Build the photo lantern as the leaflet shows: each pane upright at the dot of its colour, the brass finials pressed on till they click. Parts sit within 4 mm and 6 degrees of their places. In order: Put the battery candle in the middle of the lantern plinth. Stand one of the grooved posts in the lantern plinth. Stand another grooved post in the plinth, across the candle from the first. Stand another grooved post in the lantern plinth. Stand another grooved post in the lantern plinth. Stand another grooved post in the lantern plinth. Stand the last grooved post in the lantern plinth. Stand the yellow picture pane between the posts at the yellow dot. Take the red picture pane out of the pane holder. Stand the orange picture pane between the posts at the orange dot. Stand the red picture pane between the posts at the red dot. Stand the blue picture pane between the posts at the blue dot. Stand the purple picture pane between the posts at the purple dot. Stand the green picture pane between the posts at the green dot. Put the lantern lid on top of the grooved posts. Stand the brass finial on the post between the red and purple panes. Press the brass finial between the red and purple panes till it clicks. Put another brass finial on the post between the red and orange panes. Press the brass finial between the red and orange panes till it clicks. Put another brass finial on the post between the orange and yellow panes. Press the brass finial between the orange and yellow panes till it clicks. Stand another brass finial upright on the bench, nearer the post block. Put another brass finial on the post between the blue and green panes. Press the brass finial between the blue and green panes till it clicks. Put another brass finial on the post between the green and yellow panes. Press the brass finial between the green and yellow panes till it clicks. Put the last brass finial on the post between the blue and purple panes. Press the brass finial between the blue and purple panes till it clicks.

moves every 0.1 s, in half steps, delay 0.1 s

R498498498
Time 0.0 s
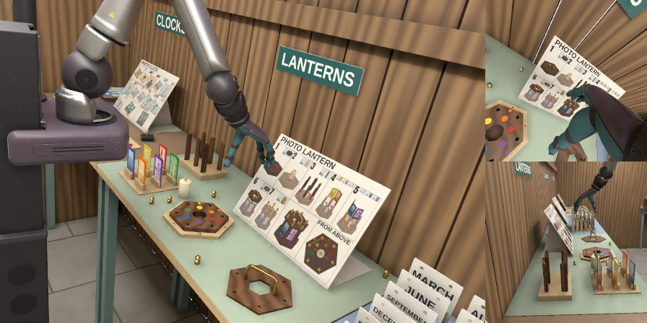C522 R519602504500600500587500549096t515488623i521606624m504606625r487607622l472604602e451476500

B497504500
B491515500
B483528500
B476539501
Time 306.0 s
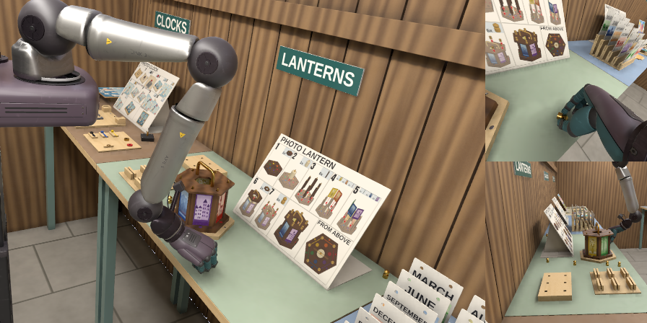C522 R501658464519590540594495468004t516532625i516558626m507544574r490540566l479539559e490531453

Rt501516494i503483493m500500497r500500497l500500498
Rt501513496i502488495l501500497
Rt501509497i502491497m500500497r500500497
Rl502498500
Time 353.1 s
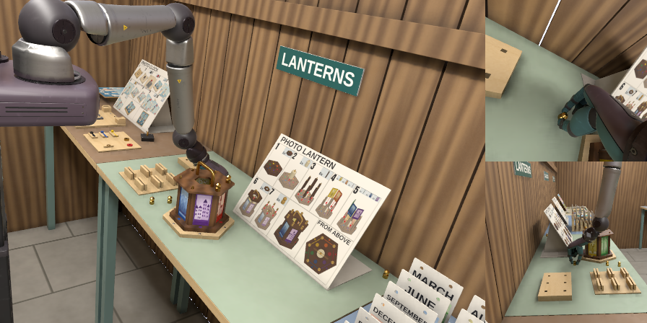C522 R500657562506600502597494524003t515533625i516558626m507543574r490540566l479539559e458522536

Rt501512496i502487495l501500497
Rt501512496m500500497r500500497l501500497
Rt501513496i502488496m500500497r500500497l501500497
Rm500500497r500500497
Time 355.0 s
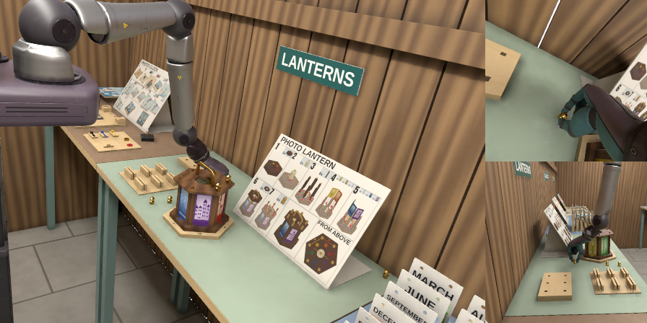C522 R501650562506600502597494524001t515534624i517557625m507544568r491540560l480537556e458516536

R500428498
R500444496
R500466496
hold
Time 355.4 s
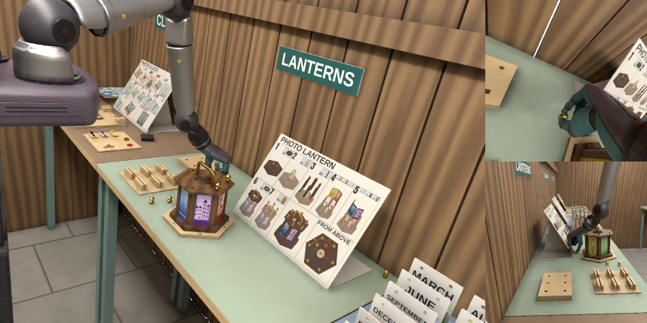C522 R501641561506600502597494524001t514534624i517557625m507544568r491540560l480537556e456507535

hold
R498498498
hold
hold
R499474490500502500500
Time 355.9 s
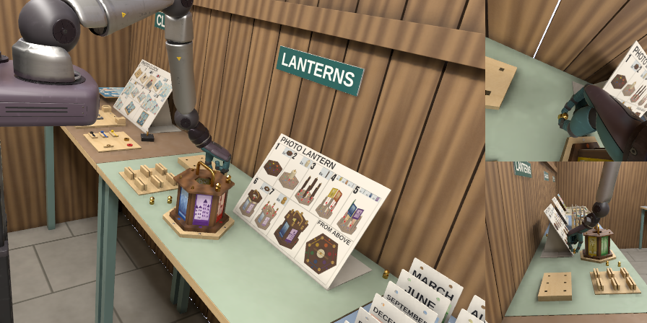C522 R500641561506600502597494524001t514534624i517557625m507544568r491540560l480537556e455506535

R498446482500506500500
R498416462500508500500
R497400444498510500500
R495394426498512500500
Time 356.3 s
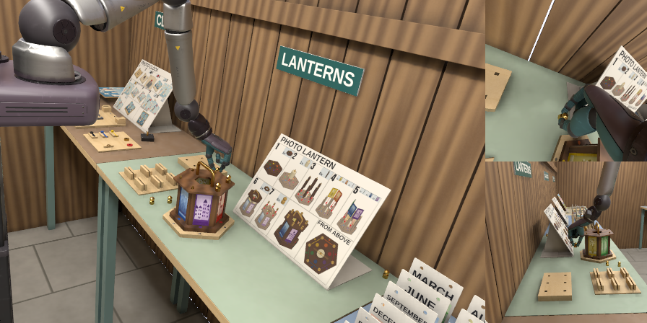C522 R500629557506600501598494520001t514534624i517557625m507544568r491540560l480537556e453495532

R494396418498514500500e481400448
R494408412498514500500e485410443
R496424412498512500500e489426445
R495466424498510500500e503462464
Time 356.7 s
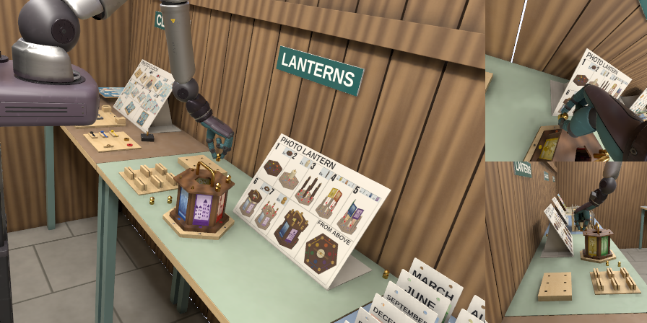C522 R499612541506600500599494512001t514534624i517557625m507544568r491540560l480537556e450478522

R496506440500508500500e518500482
R497538464500506500500e530530501
R498548482
R499536494
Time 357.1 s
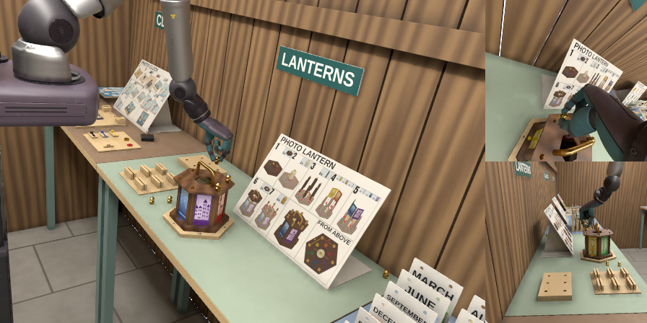C522 R499617535506600499599494508001t515534624i517557625m507544568r491540560l480537556e454480520

hold
hold
hold
hold
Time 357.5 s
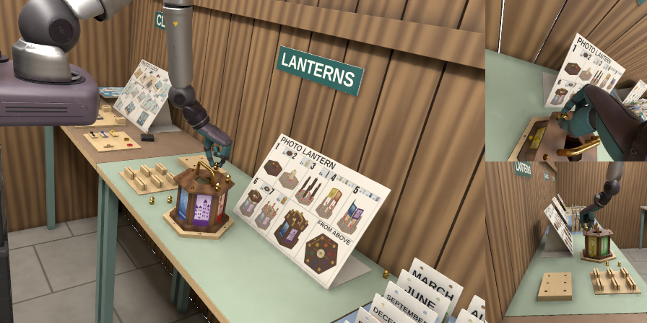C522 R499619535506600499599494508001t515534624i517557625m507544568r491540560l480537556e456483521

R500500498
R500502496
R498504496
R498506496
R498508496
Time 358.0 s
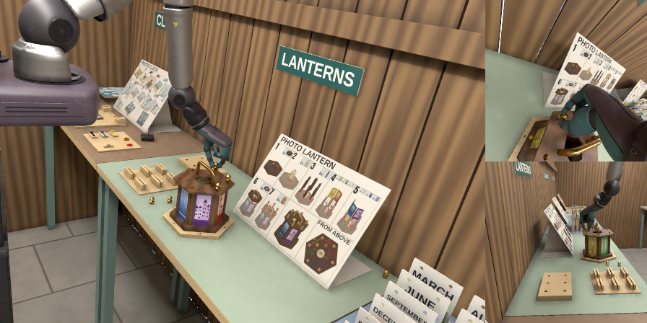C522 R499620535506600499599494508001t515534624i517557625m507544568r491540560l480537556e456483521

R500508498
R500508498
R500508498
hold
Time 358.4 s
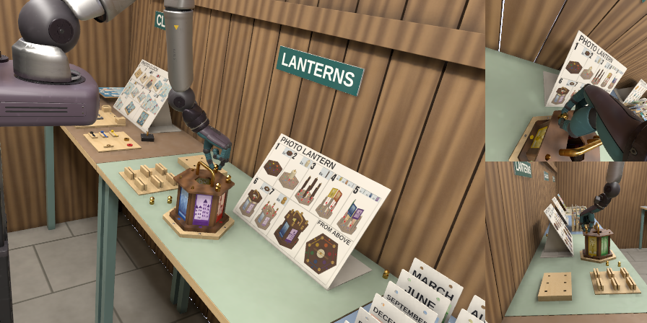C522 R499621535506600499599494508001t514534624i517557625m507544568r491540560l480537556e457485522

hold
hold
Rt501509497i501491497l500499501
Rt500503499i500497499l500500501
Rt500499500i500501500l500501500
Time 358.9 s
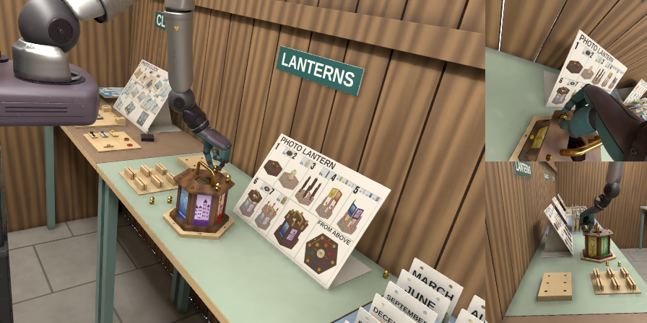C522 R499622535506600499599494508002t514533624i516558625m507544568r491540560l480537557e457485522

Rt500497500i500503500l500501500
Rt500495500i500505500
Rt501493500i499508500m500500502r500500502l500500501
Rt501496500r500501503
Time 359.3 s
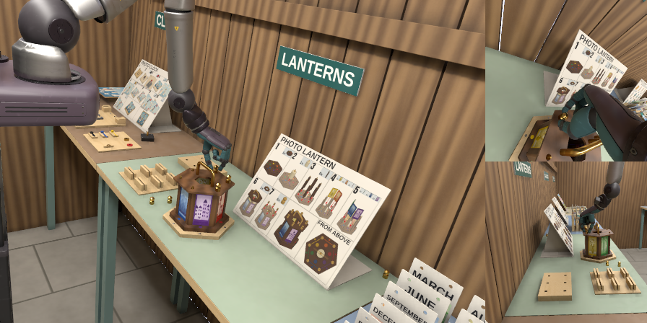C522 R499622535506600499599494508012t515528624i516564625m507544569r491540561l479538557e457485522

Ri499504500m500500502r500500504l500501502
R500498496m500500502r499501503l500501502
R500490496m500500502r500500502
R497480494m500500502r500500502
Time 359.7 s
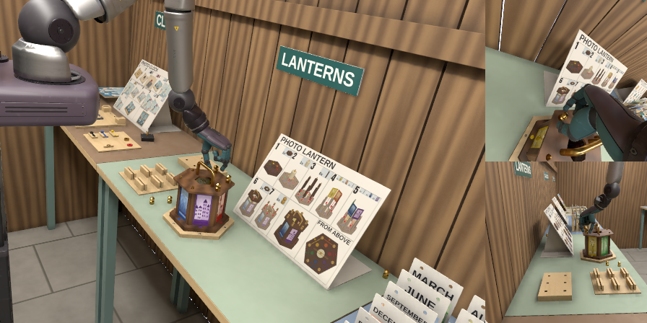C522 R499622535506600499599494508013t515527624i515567625m507544571r490540564l479539559e457485522

R491472495502500502500m499500502
R484468496m499500502
R477474494m500500502
R473482494m500500502
